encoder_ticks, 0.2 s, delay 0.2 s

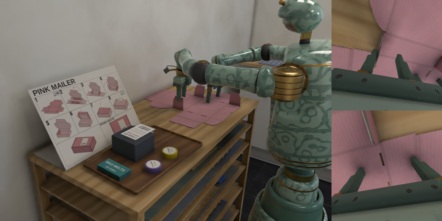R joints 90 40 -92 97 107 -97 88, 526 -195 15, 10 0 -100, -1 -100 0, 110. L joints 96 4 -90 54 118 -99 85, 607 16 68, 7 -8 -99, 7 -99 9, 44. Torso joints 300. Base. Camera -127 1254 606, 51 -76 -39, -83 -56 2
3071,2504,1004,3150,3265,949,3050,110,3138,2094,1029,2661,3393,919,3010,44,300,0,0,2048

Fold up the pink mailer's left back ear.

3059,2500,1000,3143,3251,959,3044,110,3088,1952,1031,2467,3339,970,2938,44,300,0,0,2048
